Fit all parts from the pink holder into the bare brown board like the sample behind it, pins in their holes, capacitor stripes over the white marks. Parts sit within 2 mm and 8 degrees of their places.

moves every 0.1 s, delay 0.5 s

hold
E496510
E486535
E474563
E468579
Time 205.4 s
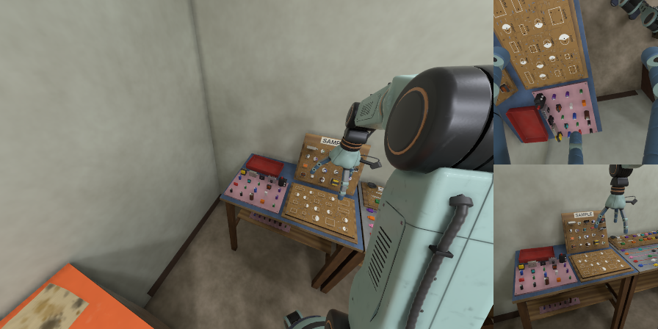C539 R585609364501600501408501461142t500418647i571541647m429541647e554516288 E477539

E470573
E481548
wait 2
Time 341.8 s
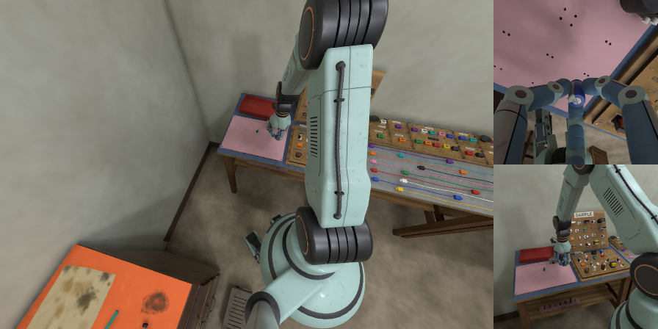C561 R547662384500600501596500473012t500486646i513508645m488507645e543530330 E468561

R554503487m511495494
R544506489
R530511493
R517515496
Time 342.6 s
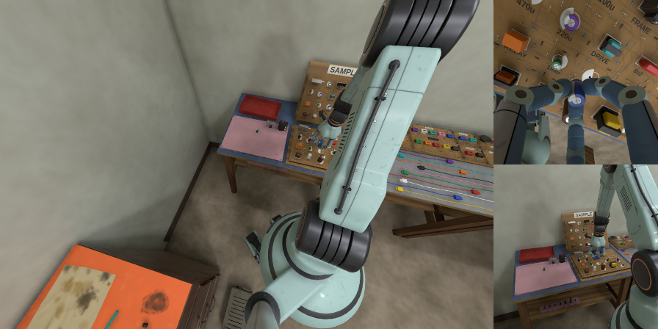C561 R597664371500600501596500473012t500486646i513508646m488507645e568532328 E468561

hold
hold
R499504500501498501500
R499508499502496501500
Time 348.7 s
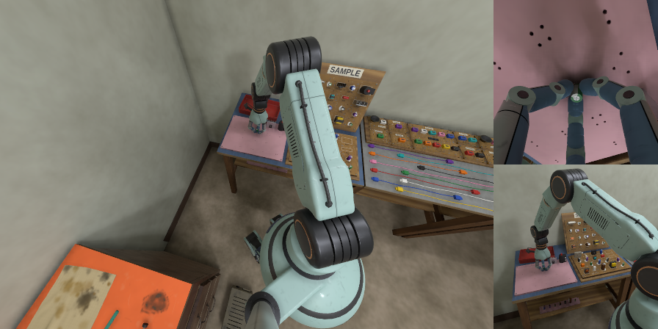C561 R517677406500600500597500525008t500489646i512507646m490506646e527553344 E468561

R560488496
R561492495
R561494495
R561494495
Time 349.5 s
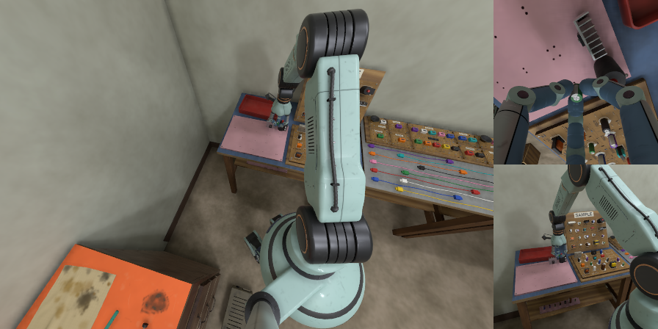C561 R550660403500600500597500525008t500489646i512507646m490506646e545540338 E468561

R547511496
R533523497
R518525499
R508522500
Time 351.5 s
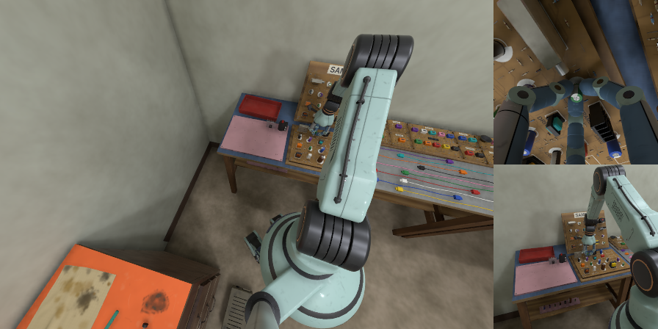C561 R597674399499600502597501525008t500489646i512507646m490506646e570551342 E468561

Rt500498500i502501500m498501500
R500498500t500496500i503502500m496502500
R500493500t500489500i509506500m490506500
R499485500t500486500i512507500m487508500
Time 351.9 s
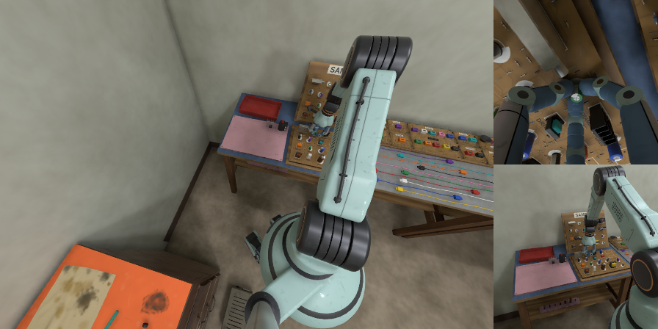C561 R597674399499600502597501525008t500489646i512507646m490505646e570551342 E468561

R493474502500502500500t500489501i509505501m490506501
R484467505500505500500
R467471509500508500500
R452477513499510500500
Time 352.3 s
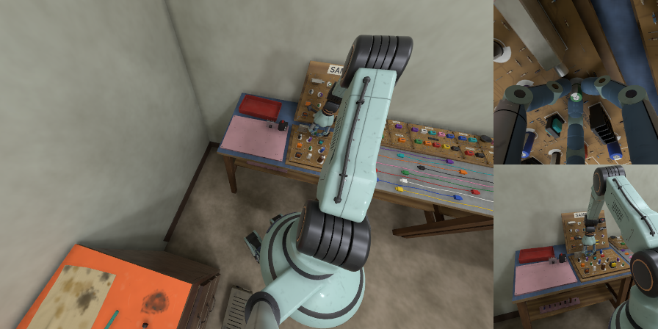C561 R597673399499600502597501525018t500483646i515509646m486508646e569551342 E468561

R445484515499511500500
R443489516500511500500
R443491515500511500500
R443490515499512500500
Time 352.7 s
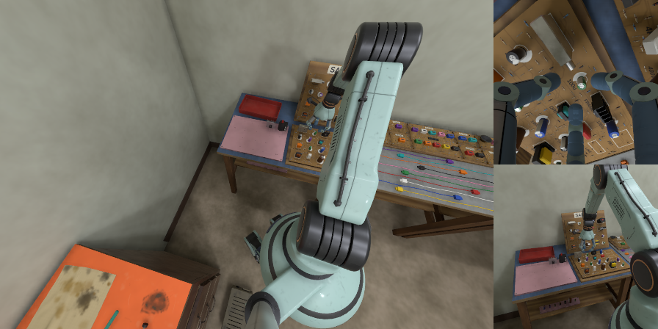C561 R589661402499600502598501518039t500472647i524514647m476514646e563543339 E468561

R443491515499512500500
R444496515500511500500
R452511513500511500500
R464527510500511500500
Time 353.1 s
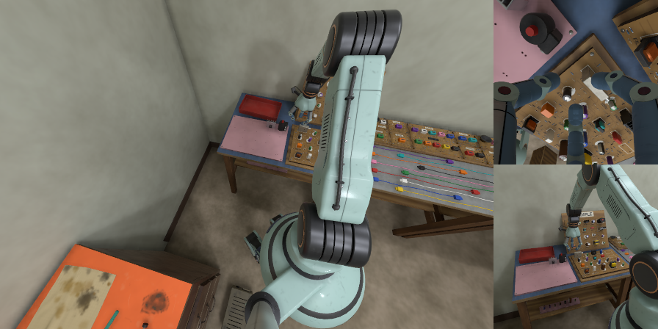C561 R564655408500600502600500501039t500472647i524514647m476514646e551541339 E468561

R480532506500509501500
R492532503500507501500
R498530501
R500527499
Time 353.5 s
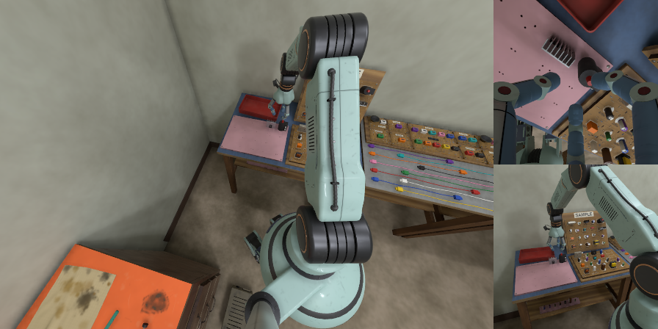C561 R540655415501600501599500483039t500472647i524514647m476514646e539545342 E468561

R500520500
R500514500
R500507500
hold
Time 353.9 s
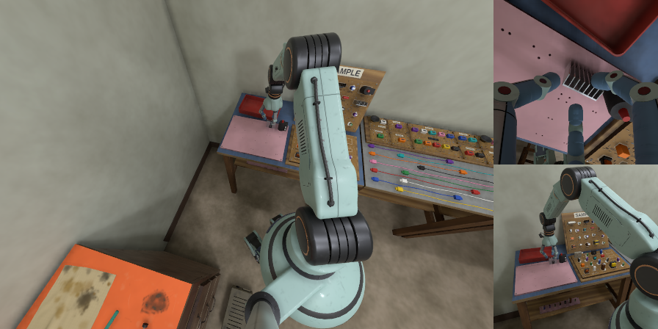C561 R535668416500600500596500473039t500472647i524514647m476514646e536554347 E468561

hold
hold
Ri495497501m505497501
hold
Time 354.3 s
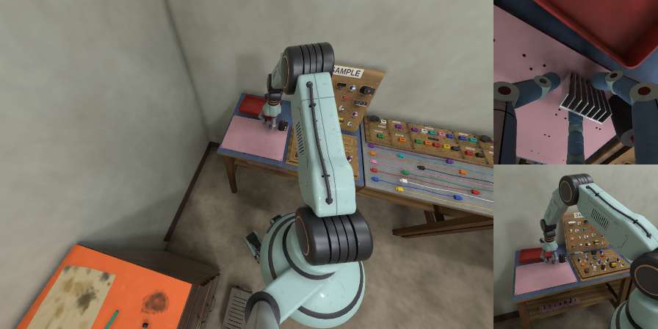C561 R535675416500600501596500473039t500472647i524514647m476514646e536558348 E468561

Ri495497501m505497501
Ri494496499m506497499
Ri495497499
Ri495497499m505497499
Ri492497498m507496498
Ri490496496m509496497
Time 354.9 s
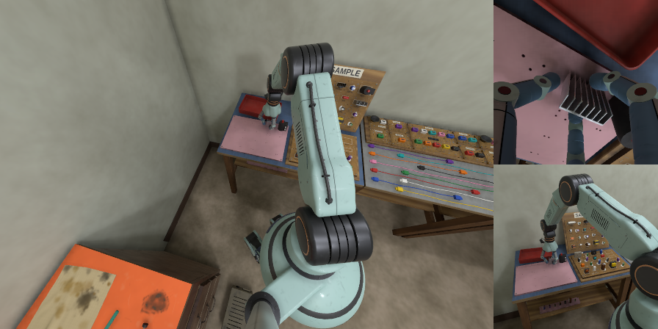C561 R535675416500600501596500473034t500472647i521512648m480512647e536558348 E468561

Ri488497495m511496495
Rm512496495
Ri488498495m512497495
Ri487499495m513498495
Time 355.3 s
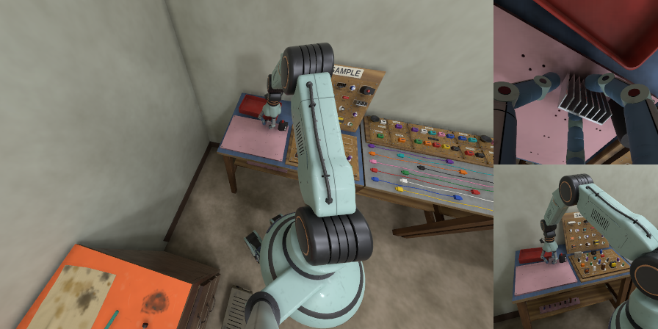C561 R535675416500600501596500473029t500472647i518509648m482510648e536558348 E468561

R500499500
R500495500
R500488500
R500477500
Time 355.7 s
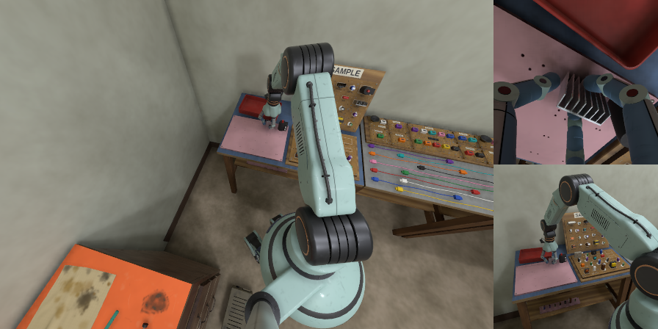C561 R535675416500600501596500473028t500472647i517509647m483508647e536558348 E468561

R500468500
R503462499
R508459496
R523462490
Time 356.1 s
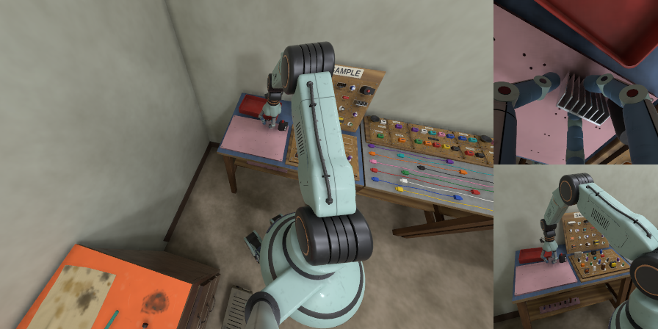C561 R535673416500600501596500473028t500472647i517509647m483509647e537556348 E468561

R540472483
R550488479
R555502476
R556508476
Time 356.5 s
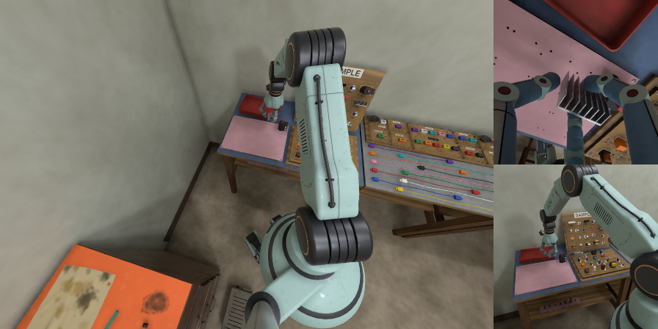C561 R536656416500600501596500474028t500472647i517509647m483509647e538546342 E468561

R556509476
R555510476
R555510476
R556509476
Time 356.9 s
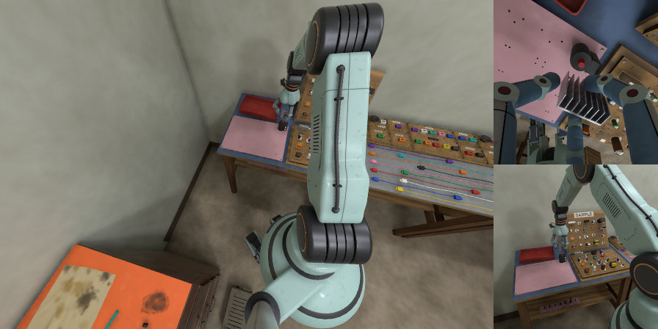C561 R557650407500600501596501473028t500472647i517509647m483509647e547537336 E468561

R555509476
R555509476
R555509476500501499500
R555509476
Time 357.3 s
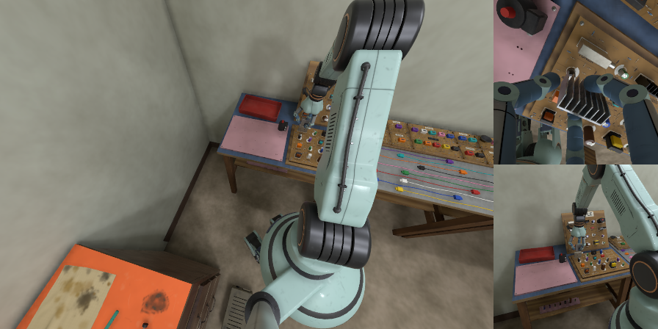C561 R582655396500600501596501473028t500472647i517509647m483509647e559535334 E468561

R554510477
R548510480
R540510483
R527511488
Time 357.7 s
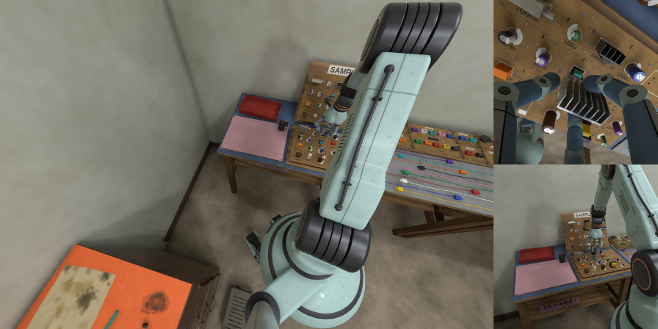C561 R606659385500600501596500473028t500472647i517509647m483509647e572537331 E468561

R516512493
R507510497
R502506499
R500502500500500499500
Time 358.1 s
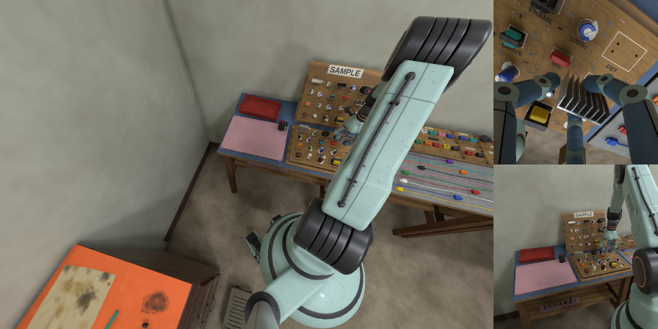C561 R628663375500600501596500473028t500472647i517509647m483509647e584541329 E468561

hold
hold
hold
R500505500499499501500
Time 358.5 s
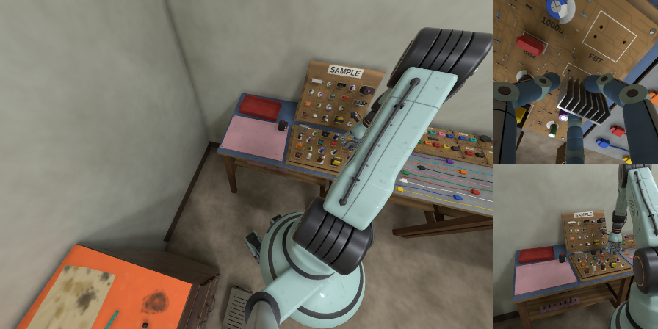C561 R632667373501600501596500473028t500472647i517509647m483509647e588544329 E468561

R500509500498499502500
R500509500
R500506500
R499506500
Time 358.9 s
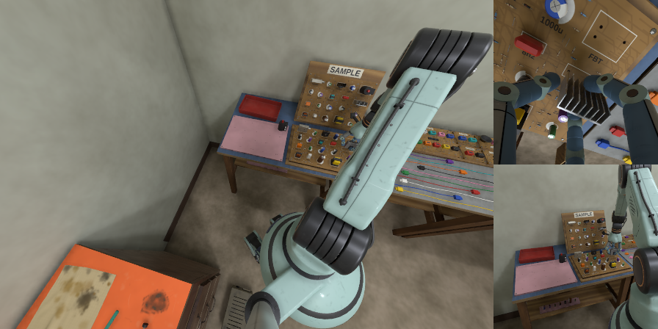C561 R632667373501600501596499473028t500472647i517509647m483509647e588544329 E468561

R499506500
R500504500
hold
hold
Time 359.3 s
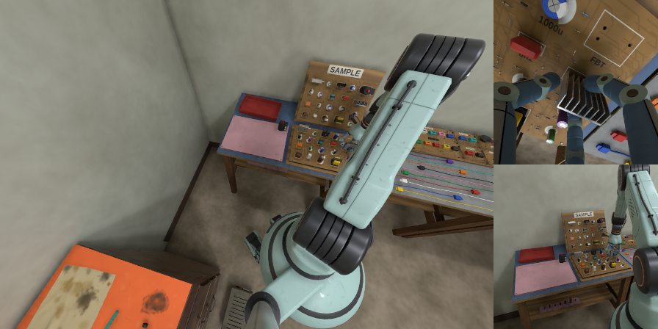C561 R632671373499600499596500474028t500472647i517509647m483509647e589547331 E468561

Ri493499498m507499498
R500500500i499500500m500499500
Rt500498500i502501500m498501500
R500498500t500495500i503503500m497503500
R500493500t500492500i511508499m489508499
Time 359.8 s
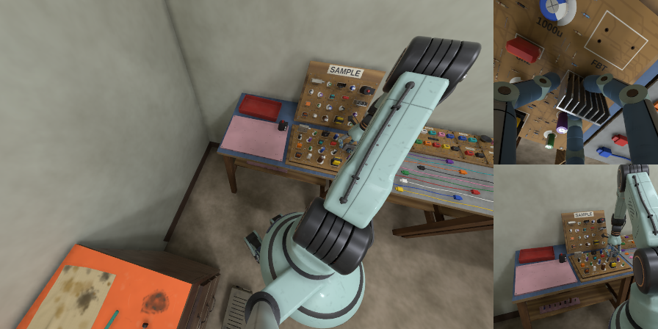C561 R632672374500600499596500474029t500472647i518508648m482508648e589548331 E468561

R498486501500499500500t500497500
R489477505500492500500t500501500i507505499m493505499
R477471511500484500500i502502500m498502500
R461476518500474500500
R449485524500467500500m501500500
R444491526500464500500
R444492527500463500500
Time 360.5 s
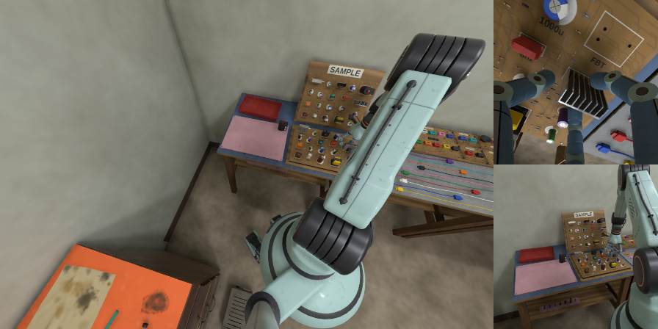C561 R631668374499600499597500476048t500466647i527515647m473515647e587544330 E468561

R443492527500463500500
R443493527500464501500
R444493527500464501500
R444493527501463501500
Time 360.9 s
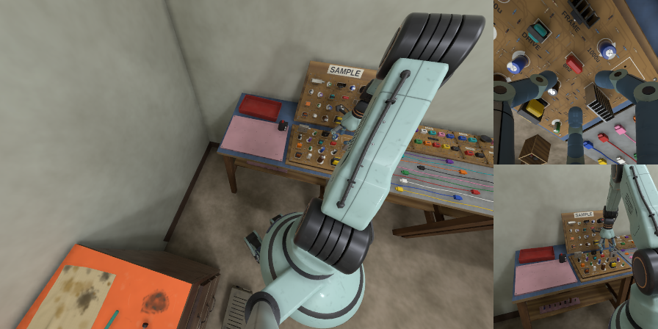C561 R613659383501600499598499518048t500468647i528516647m472516647e573537331 E468561

R443493527501463501500
R444494527500464501500
R448504525500464501500
R456516521500465501500
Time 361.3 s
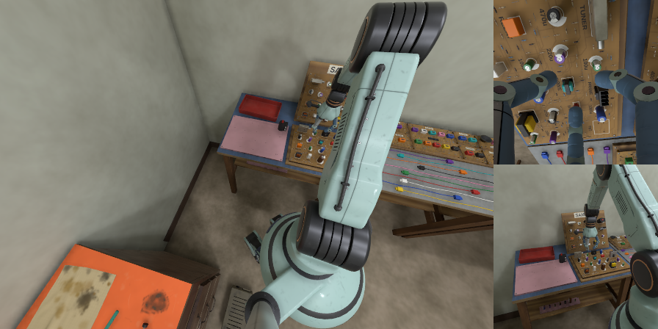C561 R587655395502600499573499568047t500468647i528516647m472516647e560537335 E468561

R473525513500471501500
R488530506501479501500
R496529502501490500500
R499526500500497500500
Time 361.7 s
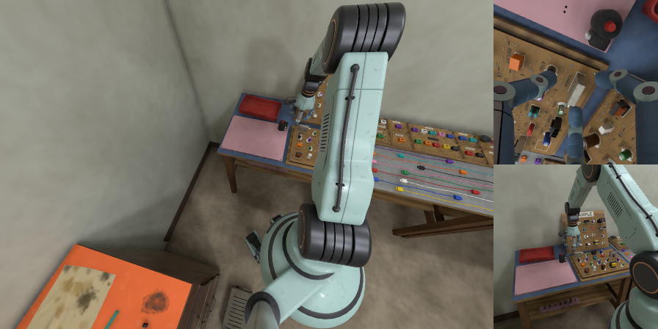C561 R562653407501600500525499597047t500468647i528516647m472516647e548540339 E468561

R500520500
R501514500
R501506500
hold
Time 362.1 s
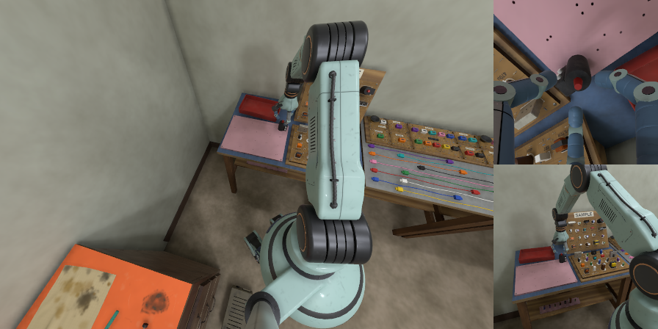C561 R552664412501600501486500599047t500468647i528516647m472516647e545549344 E468561

hold
hold
R500501500t500506500i495497500m505497500
hold
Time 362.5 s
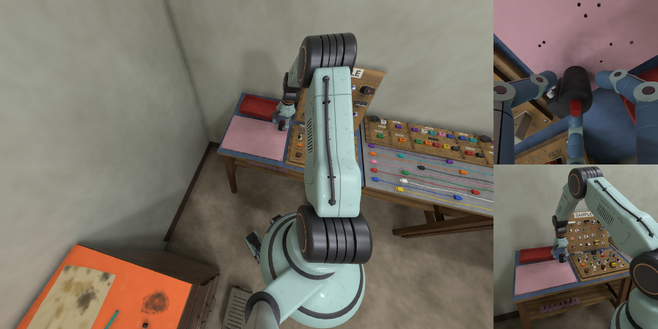C561 R552672412501600500485500599047t500468647i528516647m472516647e545553346 E468561

Rt500506500i495497500m505497500
R500499500501500500500t500505500i495497500m505497500
Rt500504498i495497498m505497498
Rt500510496i488493495m512493495
Rt500515493i482489490m518490490
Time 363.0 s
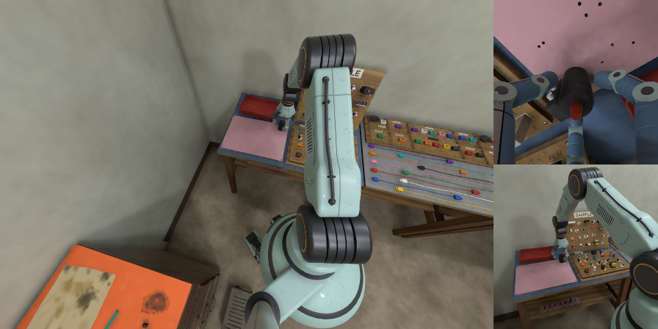C561 R552672412501600500485500599040t500473647i524514647m476514647e545553347 E468561

Ri484490492m516491492
Ri484490492m516491492
R500499500
R500494500
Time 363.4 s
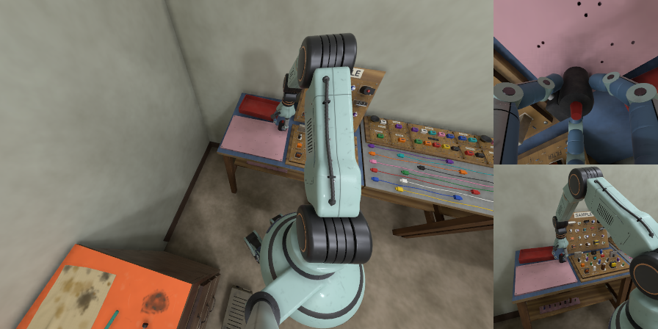C561 R552672412501600501485499599031t500476646i521512646m479512646e545552346 E468561

R500487500
R503473499
R508461498
R523459494
R539465489i484489492
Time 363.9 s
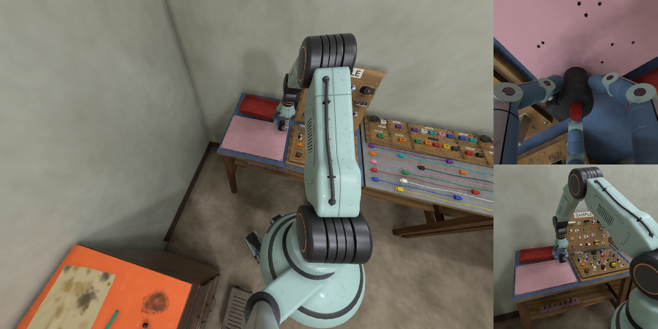C561 R552672412501600501485499599030t500477646i520512646m480511646e545552346 E468561

R552480486
R558494485
R559501484
R558501484
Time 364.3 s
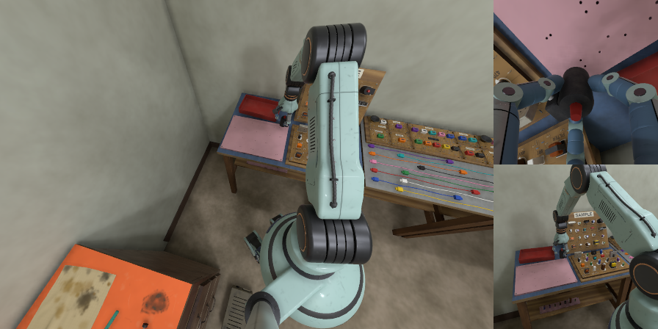C561 R555659411501600502485498599030t500477646i520512646m480511646e547543341 E468561

R560501483
R560501483
R559500484
R558501484
